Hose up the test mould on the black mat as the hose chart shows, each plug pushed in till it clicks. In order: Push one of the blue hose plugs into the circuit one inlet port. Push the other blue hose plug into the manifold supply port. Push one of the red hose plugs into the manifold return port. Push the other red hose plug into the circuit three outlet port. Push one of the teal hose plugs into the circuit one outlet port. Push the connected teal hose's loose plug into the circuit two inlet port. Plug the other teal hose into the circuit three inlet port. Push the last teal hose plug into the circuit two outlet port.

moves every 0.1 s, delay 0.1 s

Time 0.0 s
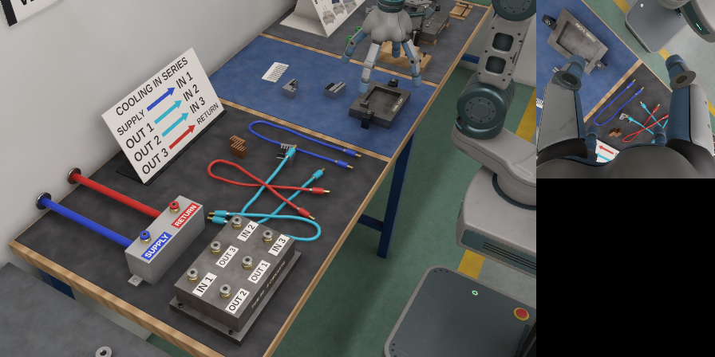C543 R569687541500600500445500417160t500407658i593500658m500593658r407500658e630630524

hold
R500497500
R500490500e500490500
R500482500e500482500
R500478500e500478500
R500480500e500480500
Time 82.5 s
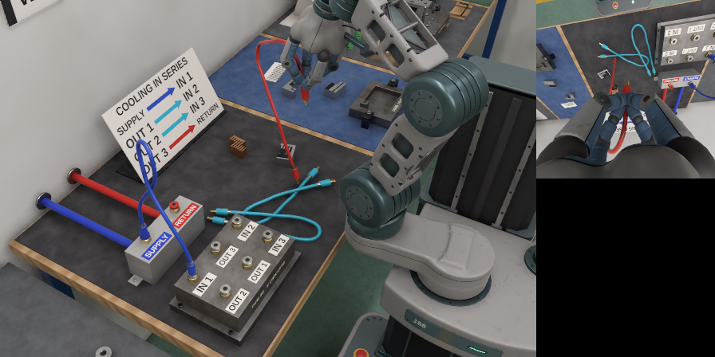C543 R520655486479596516403481487001t500493659i509500660m500513656r487500656e567624423

R470459507507493511500
R465461509506493509500
R466466509504493507500
R472474507503495505500
R482484506502497504500
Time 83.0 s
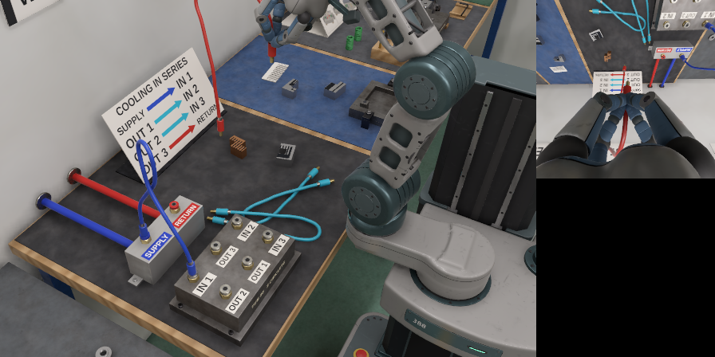C543 R504634490460589524410467472001t500493659i509500660m500513656r488500656e563622433

R492493502
R498498500500499501500
hold
hold
hold
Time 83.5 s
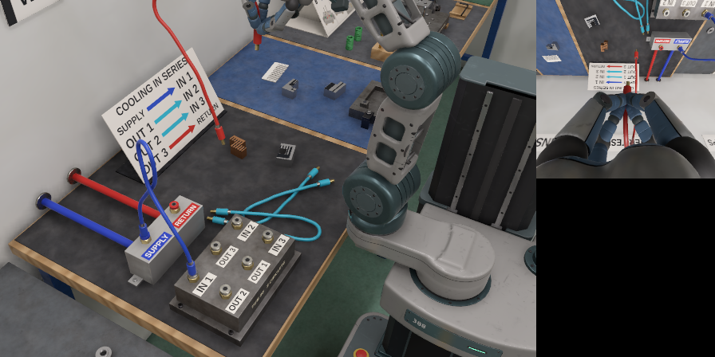C543 R499629491457587524412465469001t500493659i509500660m500513656r488500656e559621437

hold
hold
hold
hold
hold
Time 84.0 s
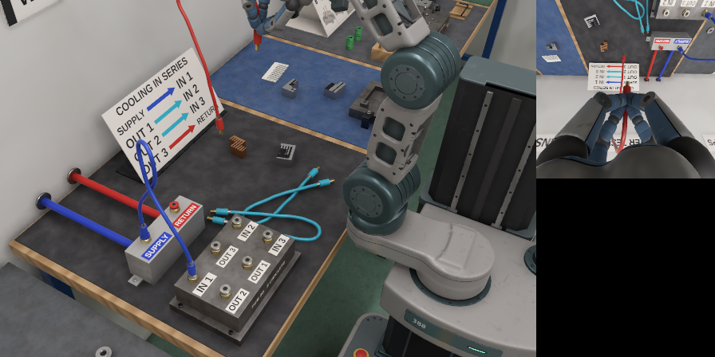C543 R499629491457587524412465469001t500493659i509500660m500513656r488500656e560621437

hold
hold
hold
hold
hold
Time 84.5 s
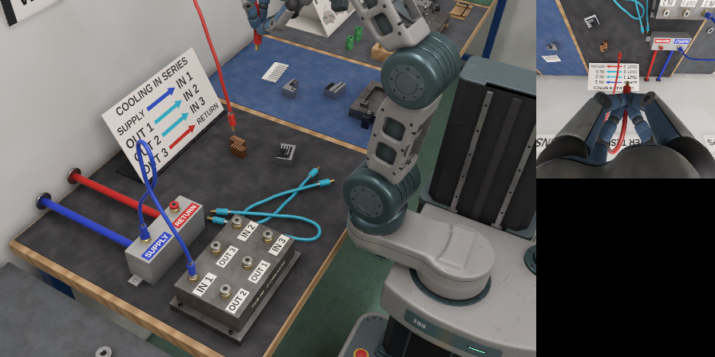C543 R499629491457587524412465469000t500493659i509500660m500513656r488500656e560621437

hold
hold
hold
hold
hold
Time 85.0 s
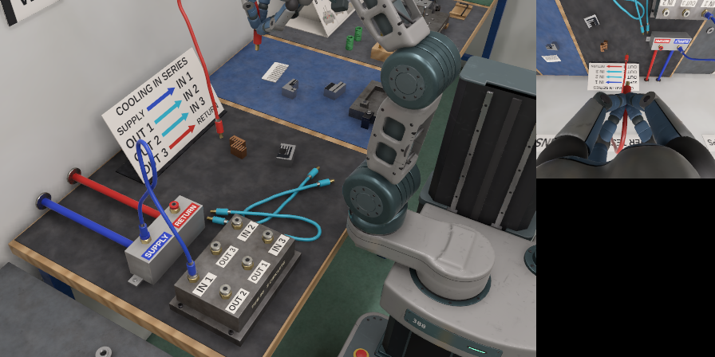C543 R499629491457587524412465469001t500493659i509500660m500513656r488500656e559621437

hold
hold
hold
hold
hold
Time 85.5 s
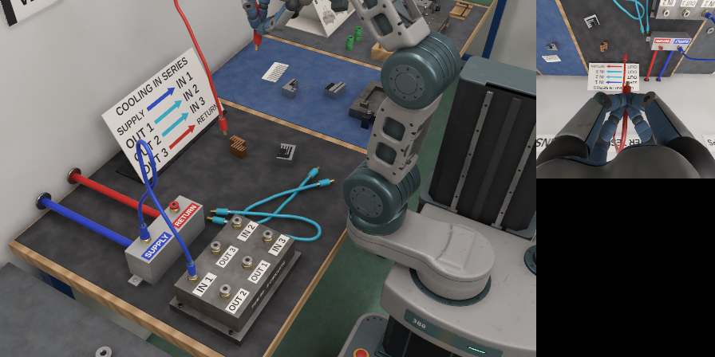C543 R499629491457587524412465469001t500493659i509500660m500513656r488500656e560621437

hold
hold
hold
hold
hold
